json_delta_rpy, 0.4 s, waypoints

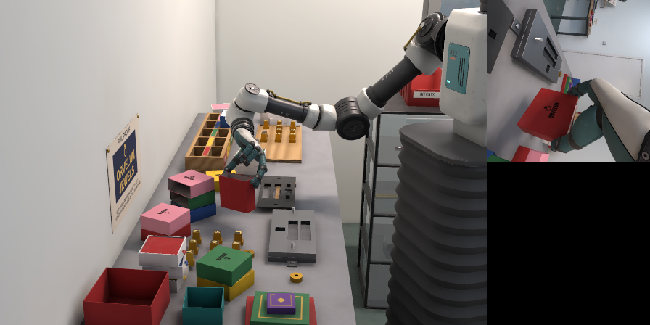R 547 -215 127, 62 51 -59, -61 79 5, 86, tips 15 -2 125, 24 100 126, 6 98 125, -10 43 56, -22 41 51. Base. Camera 952 1314 738, -25 -91 -34, -96 26 0

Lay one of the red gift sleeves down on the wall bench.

{"arm": {"position": {"x": -0.3, "y": 6.3, "z": -8.0}, "rotation": {"roll": -1.7, "pitch": -1.7, "yaw": 2.7}, "grip": 0.74, "thumb": {"thumb_x": -0.4, "thumb_y": 12.2, "thumb_z": 1.4}, "index": {"index_x": -0.4, "index_y": -4.6, "index_z": 1.3}, "middle": {"middle_x": 0.0, "middle_y": -9.7, "middle_z": -0.1}, "ring": {"ring_x": -0.1, "ring_y": 0.3, "ring_z": -0.1}, "little": {"little_x": 0.4, "little_y": 0.0, "little_z": -0.1}}, "base": {"forward": 0.0, "left": -0.4, "turn_left": 0.0}}
